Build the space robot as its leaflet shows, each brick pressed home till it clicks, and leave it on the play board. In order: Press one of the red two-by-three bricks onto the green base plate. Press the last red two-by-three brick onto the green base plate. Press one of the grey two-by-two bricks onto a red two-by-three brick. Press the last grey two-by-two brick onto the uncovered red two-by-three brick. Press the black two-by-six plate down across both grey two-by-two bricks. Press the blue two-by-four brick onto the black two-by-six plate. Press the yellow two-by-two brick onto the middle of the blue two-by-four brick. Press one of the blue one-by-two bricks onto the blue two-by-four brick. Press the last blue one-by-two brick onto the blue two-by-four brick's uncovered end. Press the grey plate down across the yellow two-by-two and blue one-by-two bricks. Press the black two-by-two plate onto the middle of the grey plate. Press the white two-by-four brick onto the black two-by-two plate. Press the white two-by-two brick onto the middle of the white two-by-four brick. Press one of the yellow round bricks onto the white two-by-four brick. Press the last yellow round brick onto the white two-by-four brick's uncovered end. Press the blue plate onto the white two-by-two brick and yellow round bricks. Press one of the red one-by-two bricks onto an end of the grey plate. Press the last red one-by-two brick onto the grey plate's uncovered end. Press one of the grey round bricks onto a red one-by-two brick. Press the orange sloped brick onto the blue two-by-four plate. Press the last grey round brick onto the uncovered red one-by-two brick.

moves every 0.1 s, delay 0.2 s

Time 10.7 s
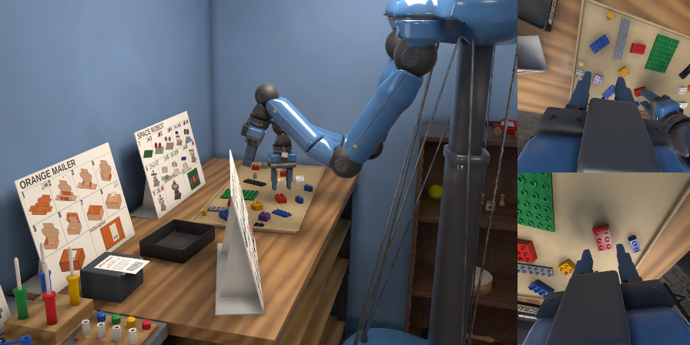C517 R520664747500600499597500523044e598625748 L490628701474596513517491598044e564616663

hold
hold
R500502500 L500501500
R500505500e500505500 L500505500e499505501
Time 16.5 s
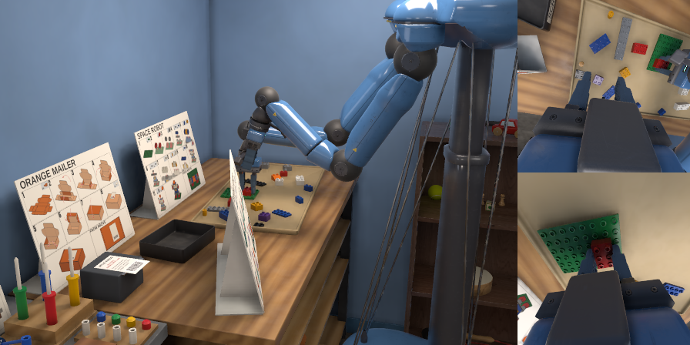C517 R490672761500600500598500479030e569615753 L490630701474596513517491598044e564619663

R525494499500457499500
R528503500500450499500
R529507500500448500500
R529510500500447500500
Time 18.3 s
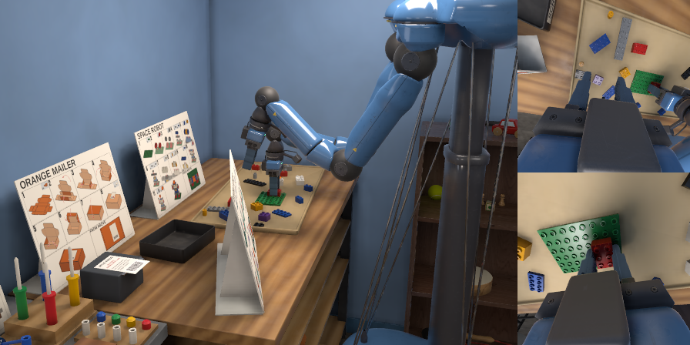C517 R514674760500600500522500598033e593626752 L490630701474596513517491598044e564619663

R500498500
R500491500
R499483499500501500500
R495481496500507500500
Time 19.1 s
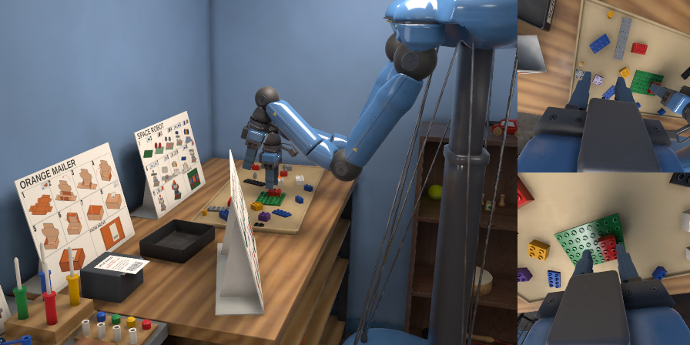C517 R509666757500600500544500590043e587624751 L490630701474596513517491598044e564619663

R460500476500548500500
R460500476500548500500
R461500476500547501500
R465500479500542501500
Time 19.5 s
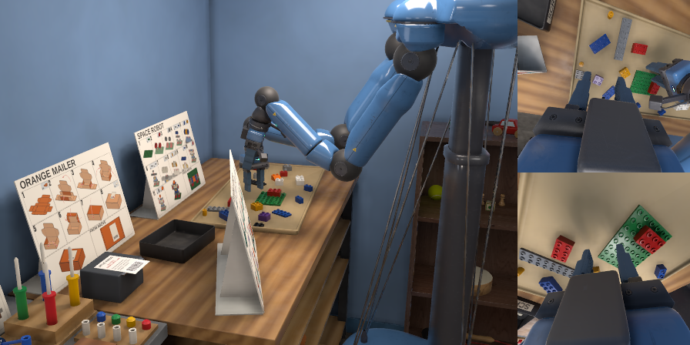C517 R491667747501600500592499539043e570615748 L490630701474596513517491598044e564619663

R472500483500535501500
R480500488500525501500
R488500492500515501500
R495499497499507501500
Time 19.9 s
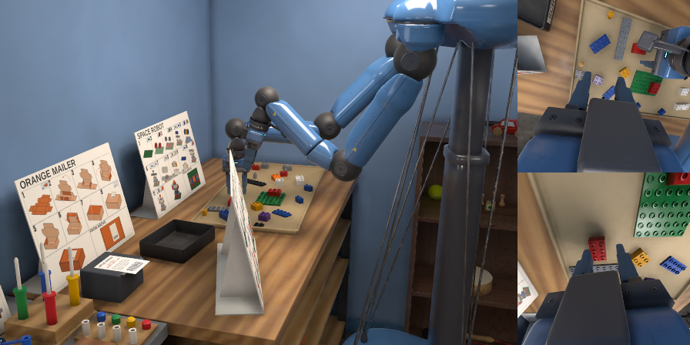C517 R479667739501600501599499490043e560607745 L490630701474596513517491598044e564619663

hold
hold
hold
R500510500500497500500
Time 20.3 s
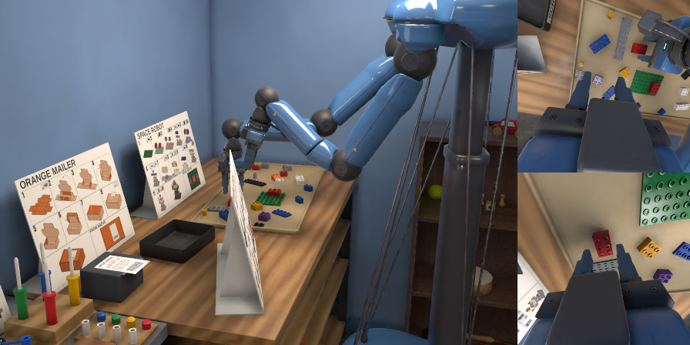C517 R477667738500600500598500480043e557604744 L490630701474596513517491598044e564619663

R500520501500495500500
R500521501
R499516500
R500508500
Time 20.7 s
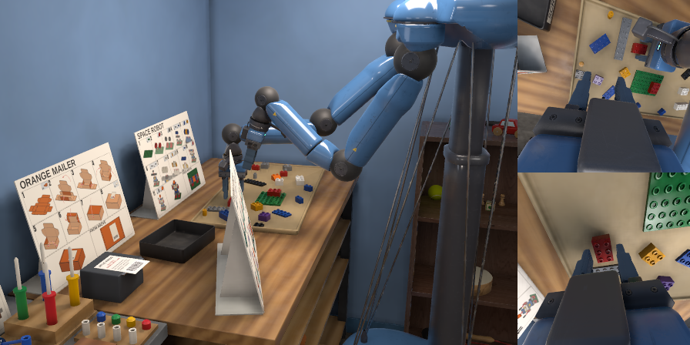C517 R477673738500600500599500485043e556603744 L490630701474596513517491598044e564619663

hold
hold
R500499500501500500460
R500500500501500500460
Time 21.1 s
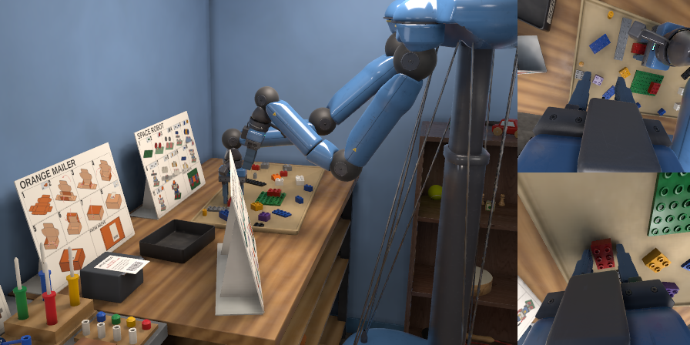C517 R477676738500600500599500485043e555602744 L490630701474596513517491598044e564619663

R500500500500499500460
R500500500
R500499500500500500468
hold
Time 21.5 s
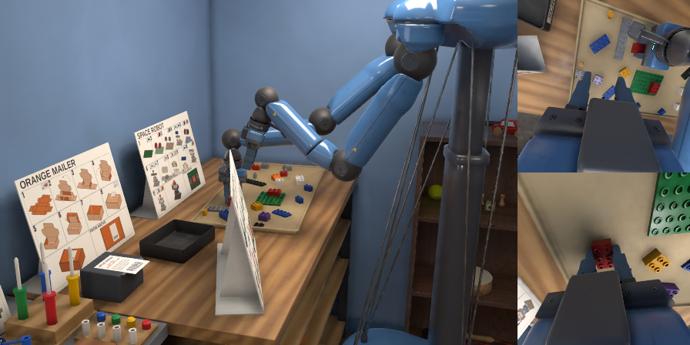C517 R477676738500600500599500485031e555602744 L490630701474596513517491598044e564619663

hold
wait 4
R501492500500499500500
R503486500500496500500
R511487502500487500500
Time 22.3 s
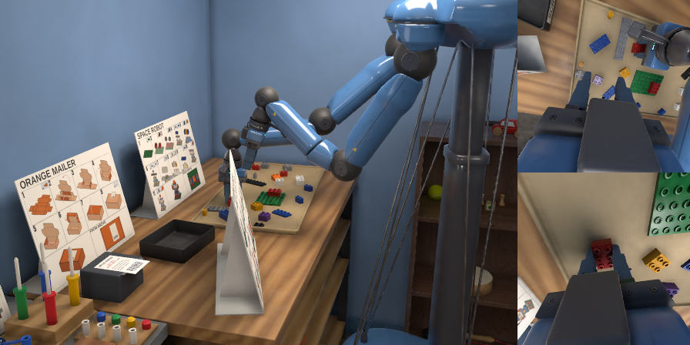C517 R477674738500600501599500486030e556603744 L490630701474596513517491598044e564619663

R521492504500475500500
R530496506500464499500
R535497507500456499500
R537498507500453499500
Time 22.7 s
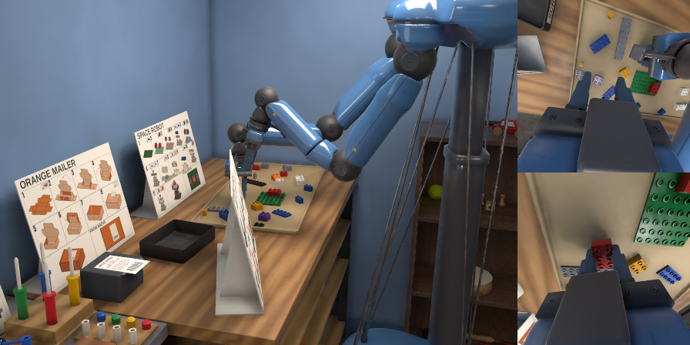C517 R483670739499600500599501513030e562608744 L490630701474596513517491598044e564619663

R538498507500453499500
R537498507500454499500
R535499507500456499500
R529501505500463499500
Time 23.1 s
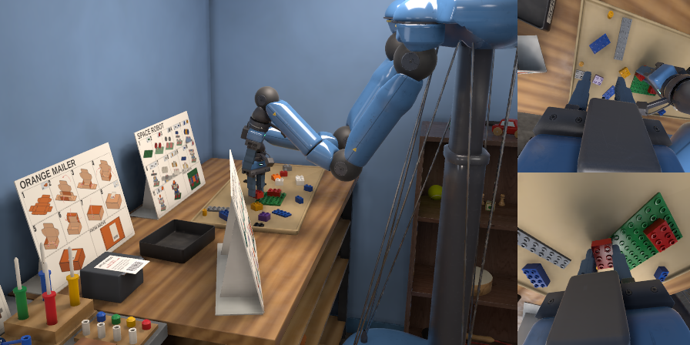C517 R501669743500600500561500580030e580621747 L490630701474596513517491598044e564619663

R521503504500473500500
R512506503500485500500
R505510501500494499500
R501507500
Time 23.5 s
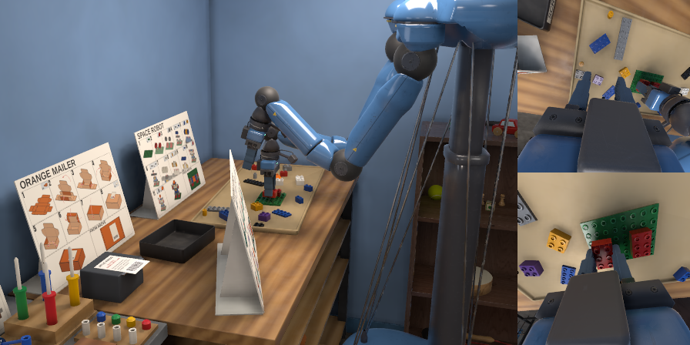C517 R511670745500600500523500597030e590625747 L490630701474596513517491598044e564619663

hold
hold
hold
R500501500
hold
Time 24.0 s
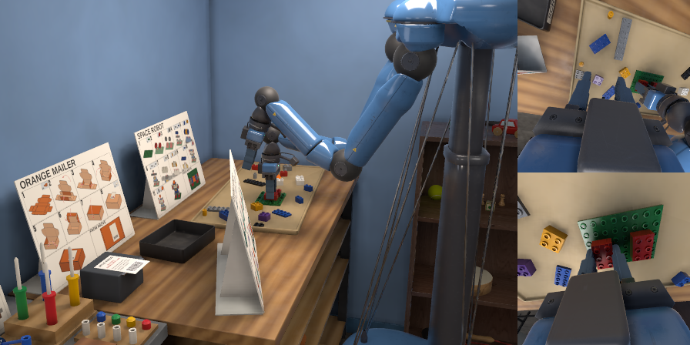C517 R511672745500600500521500598030e590625747 L490630701474596513517491598044e564619663

R500501500
R500501500
R501502500
R501502500
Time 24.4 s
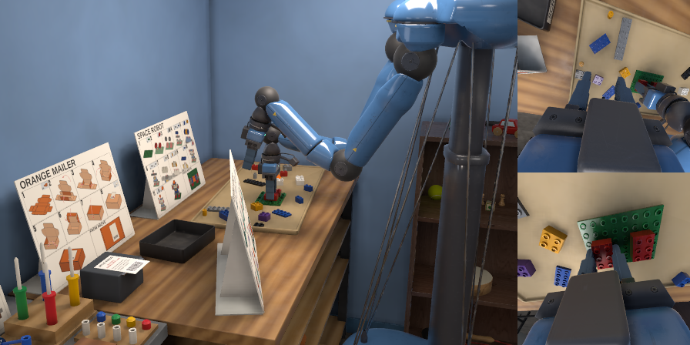C517 R511673745500600500521500598030e590625747 L490630701474596513517491598044e564619663

R500503500
R500505500
R500508500
R500511500
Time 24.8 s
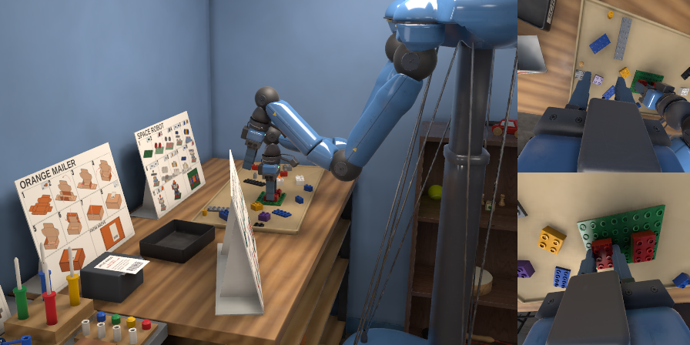C517 R511673745500600500521500598030e590625747 L490630701474596513517491598044e564619663

R500511500500500500500
hold
hold
R500505500
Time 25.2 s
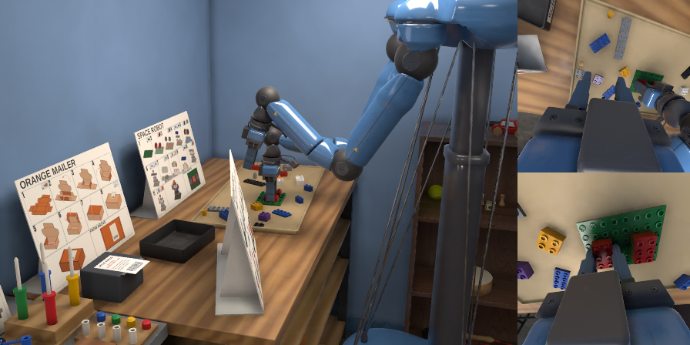C517 R511674745500600500521500598030e590625747 L491630701474596513517491598044e564619663

R500502500500500499513
R500501500
hold
R501501500500500500500
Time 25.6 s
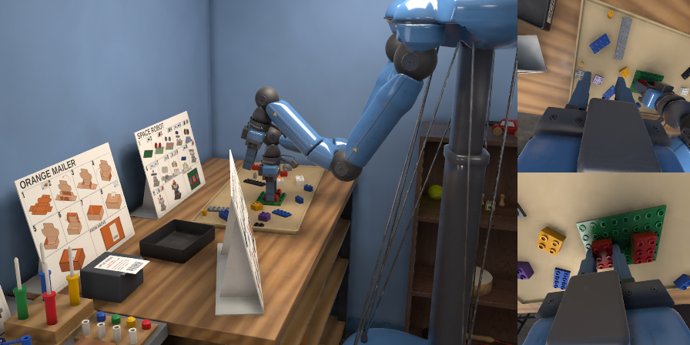C517 R511674745500600500521500598035e590625747 L490630701474596513517491598044e564619663

R501497500
R501489500
R500480502
R501480513500498500500
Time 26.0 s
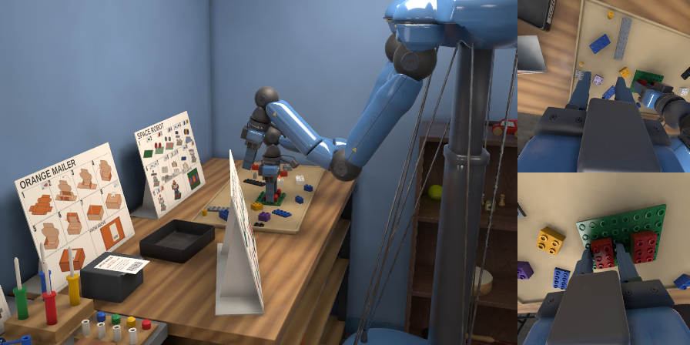C517 R511672745500600500521500598043e590625747 L490630701474596513517491598044e564619663

R505486527500496500500
R509493544500493500500 L500500500
R511498557500491499500
R511500563500490499500
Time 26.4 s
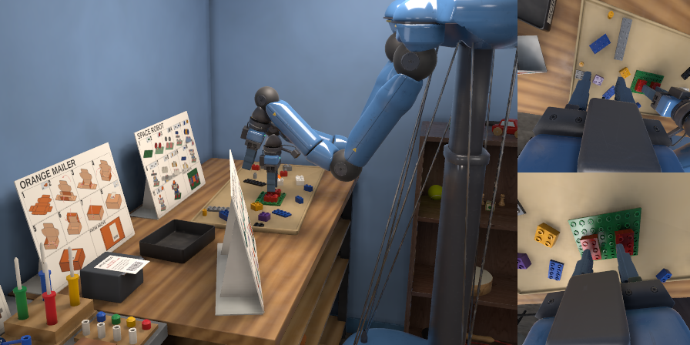C517 R513666753500600500517500599043e590625749 L490630701474596513517491598044e564619663

R511500564501490500500
R511500564501490500500
R511500565501490500500
R512500565501490500500
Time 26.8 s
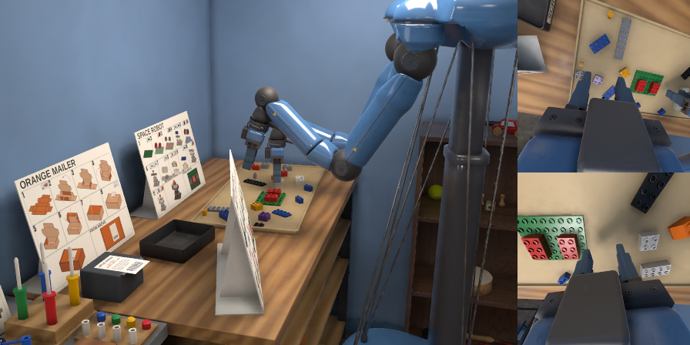C517 R519666784500600500500500600043e592625759 L490630701474596513517491598044e564619663

R512501565501490500500
R511500565501490500500
R511500565501490500500
R511500564501490500500
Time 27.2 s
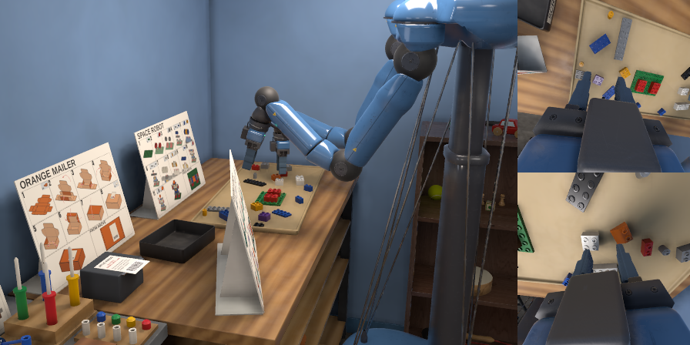C517 R523666809500600500487500599043e591624766 L490630701474596513517491598044e564619663

R511500563501490500500
R510500558501491500500
R509499550501492500500
R506499536501494500500
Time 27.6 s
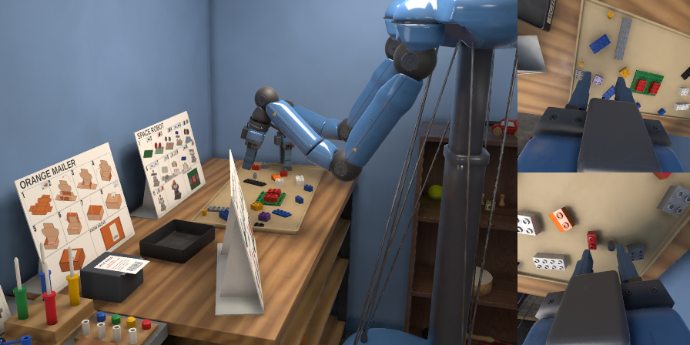C517 R529667840500600500470500596043e586616784 L490630701474596513517491598044e564619663

R503499522501497500500
R501499509
hold
R500500500500500500500
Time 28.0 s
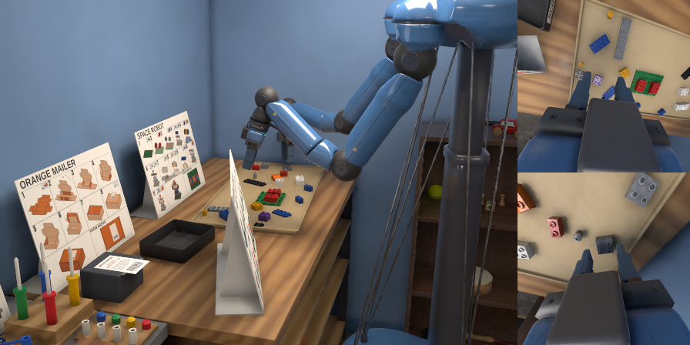C517 R531667850500600500465500594043e584612790 L490630701474596513517491598044e564619663

hold
hold
R500510500500502500500
R500519499500504500500
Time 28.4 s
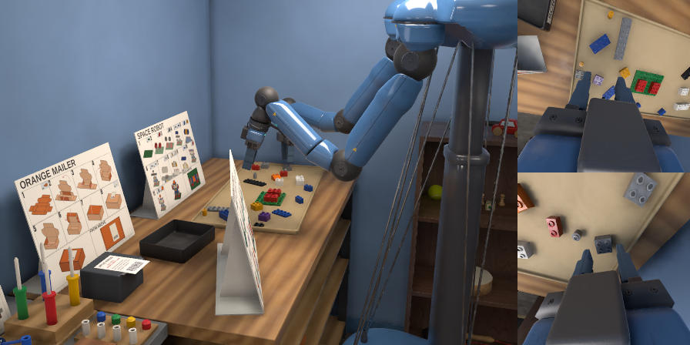C517 R531667851500600500465500594043e584611791 L490630701474596513517491598044e564619663

R500520499
R500516500
R501509500
hold
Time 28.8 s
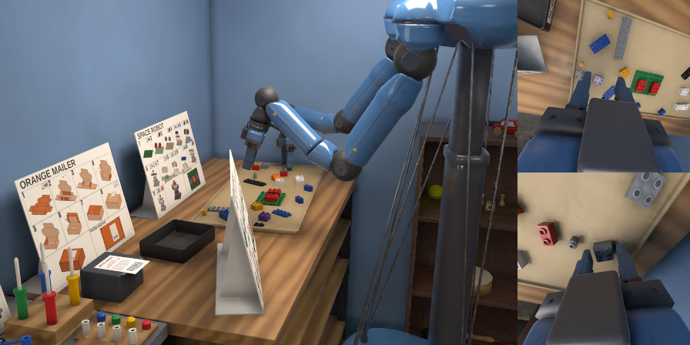C517 R531675851500600500468500595043e584611791 L490630701474596513517491598044e564619663

hold
R500500500500500500460
R500500500500500500460
R500499500500500500460
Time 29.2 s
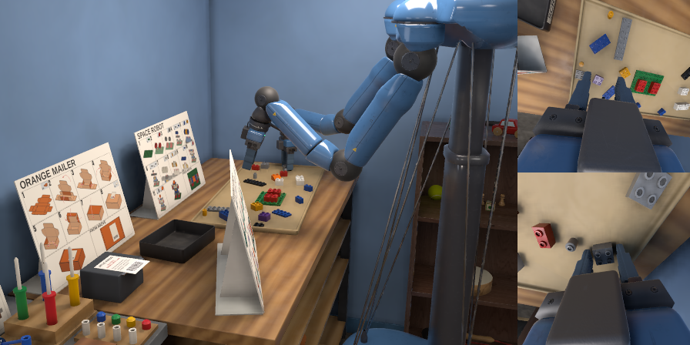C517 R531675851500600500468500595043e584611791 L490630701474596513517491598044e564619663

R500499499500500500467
R500500499
hold
hold
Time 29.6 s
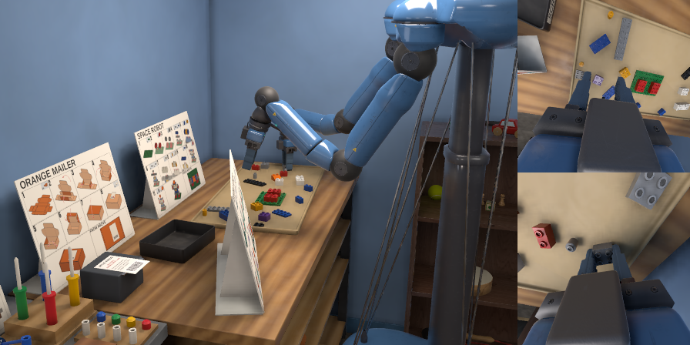C517 R531675850500600500468500595030e584611791 L490630701474596513517491598044e564619663

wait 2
R500489499
R499479495500501500500
R496476480500504500500
R493478463500506500500
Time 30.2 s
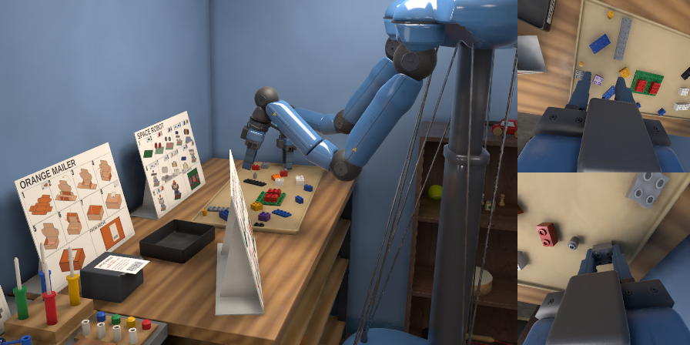C517 R531672850500600500468500595030e584612790 L490630701474596513517491598044e564619663

R490486448500508500500
R488495439500510500500
R488499436499511500500
R488500436499511500500
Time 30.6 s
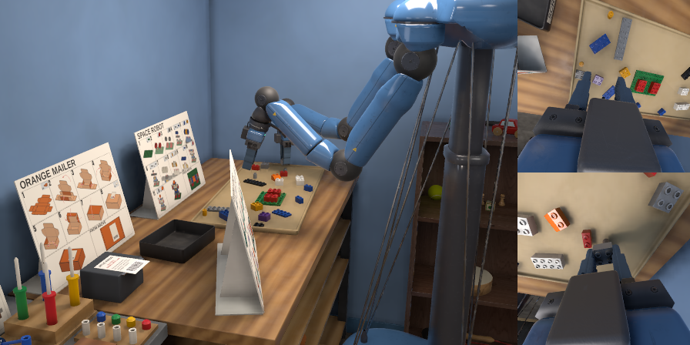C517 R527665829500600501481499598030e587619777 L490630701474596513517491598044e564619663

R487500436499511500500
R488499436499511500500
R488499436499511500500
R487499436499511500500
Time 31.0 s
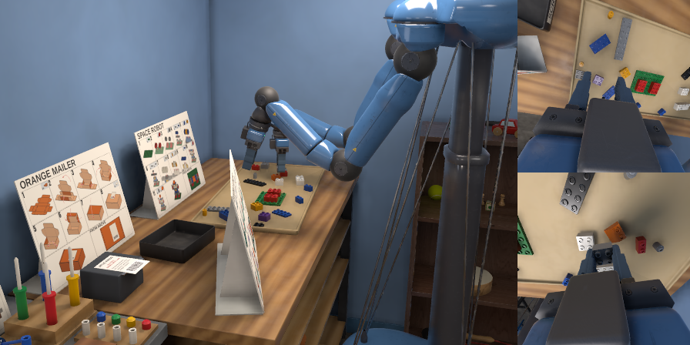C517 R521664801500600501497499600030e590624765 L490630701474596513517491598044e564619663

R487499436499511500500
R488499438500510500500
R490500446500509500500
R492502457499508500500
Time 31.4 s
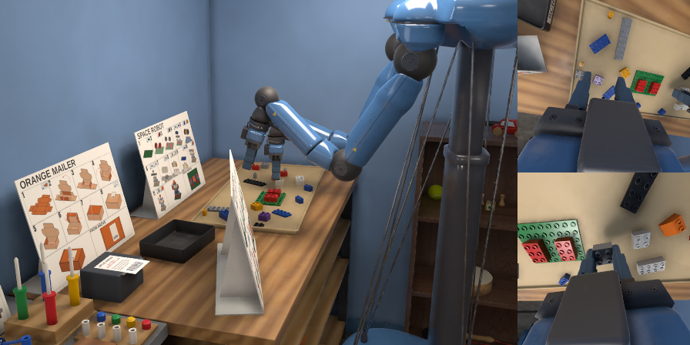C517 R515664773500600501514499599030e591625756 L490630701474596513517491598044e564619663

R495507473
R497511488499502500500
R499508497
hold
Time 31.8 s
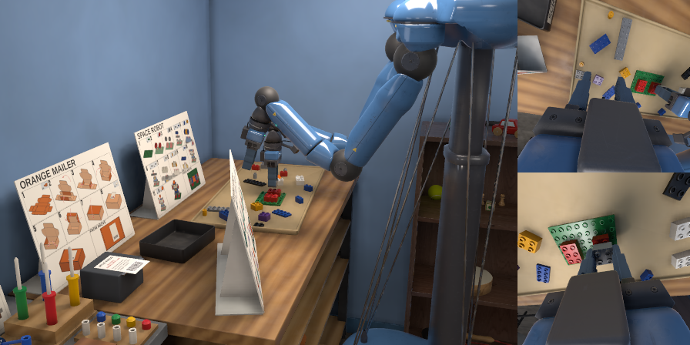C517 R513667761501600500521500598030e590625752 L490630701474596513517491598044e564619663

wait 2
R500500500
R500501500
R500501500
R500502500
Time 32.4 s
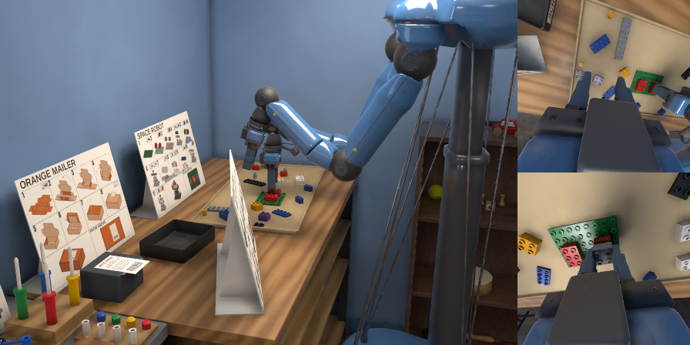C517 R513667761500600500521500598030e590625752 L490630701474596513517491598044e564619663

hold
R500502500
R500503500
R500505500
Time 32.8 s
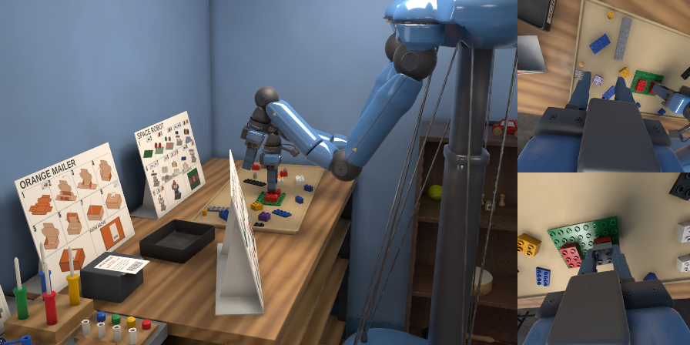C517 R512668761500600500521500598030e590625752 L490630701474596513517491598044e564619663

R500507500
R500509500
hold
hold
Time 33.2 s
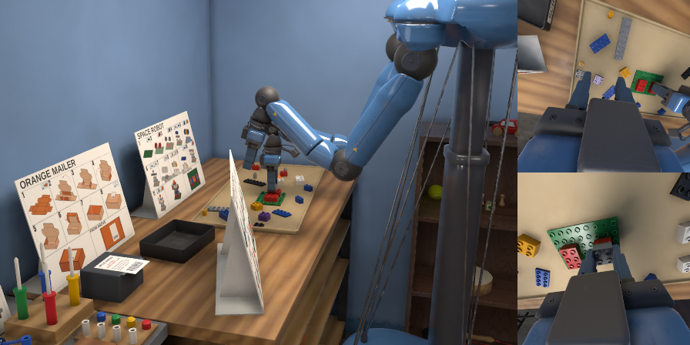C517 R512669761500600500521500598030e590625752 L491630701474596513517491598044e564619663

R500507500500500500500
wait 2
R500504500
R500502500500500500513
R500501500
hold
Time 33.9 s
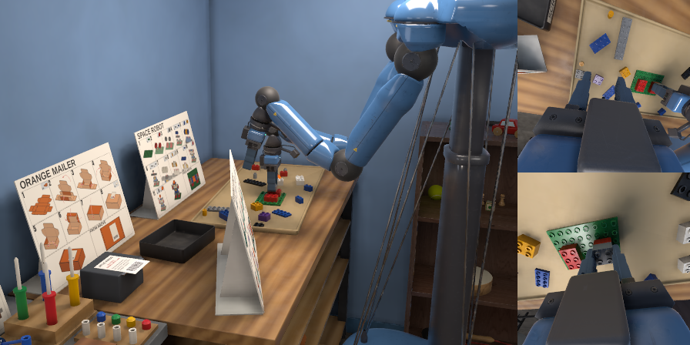C517 R512669761500600500521500598030e590625752 L490630701474596513517491598044e564619663

hold
hold
hold
R501498500
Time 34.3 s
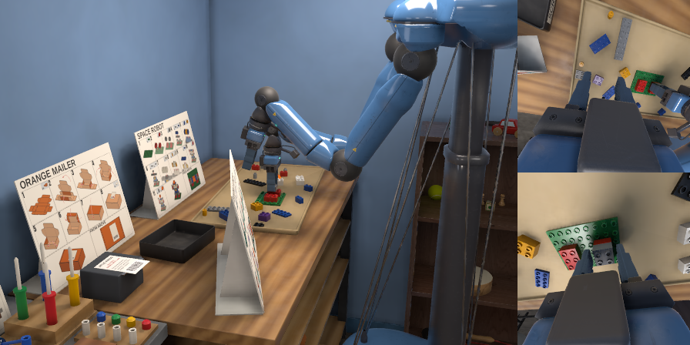C517 R512669761500600500521500598043e591625752 L490630701474596513517491598044e564619663

R501490500
R500480501
R498472509500500502500
R498471521501500503500
R497483539501501503500
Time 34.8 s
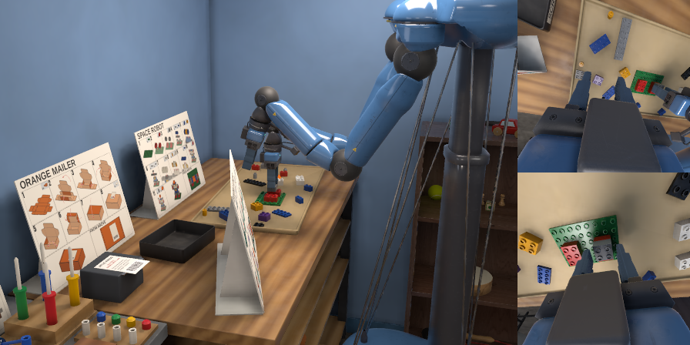C517 R512663761499600500521500598043e589625753 L490630701474596513517491598044e564619663

R496497554500502502500
R496504560500502503500
R496506561501501504500
R495506562502501504500
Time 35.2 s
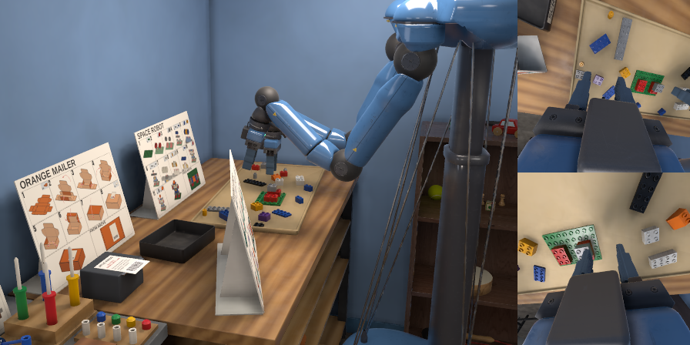C517 R511657777496600501523500597043e587624757 L490630701474596513517491598044e564619663

R496506561502502504500
R496506561502502504500
R495506561502502505500
R495506561502502505500
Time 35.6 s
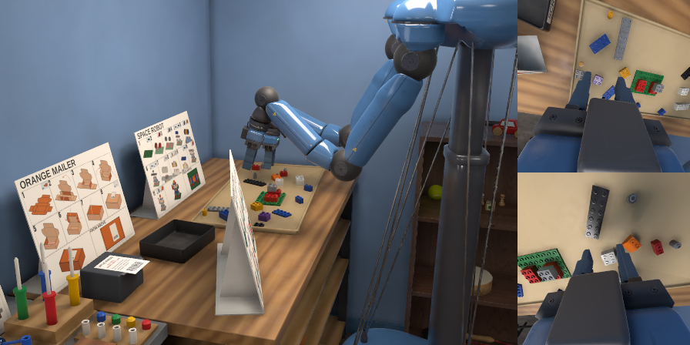C517 R510660804490599502525501597043e585621767 L490630701474596513517491598044e564619663

R495506562502502504500
R495505562502502504500
R495505560502502505500
R496505553502501504500
